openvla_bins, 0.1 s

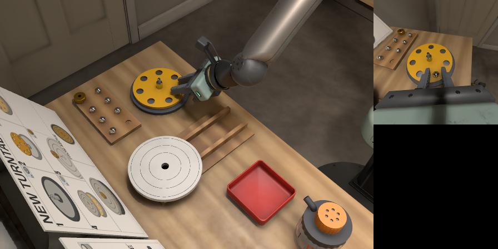R -18 -100 1034, -67 9 73, 48 -70 53, 27. Base. Camera 1622, 0 -60 -80

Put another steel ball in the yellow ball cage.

128 126 125 128 128 128 63 128 128 128
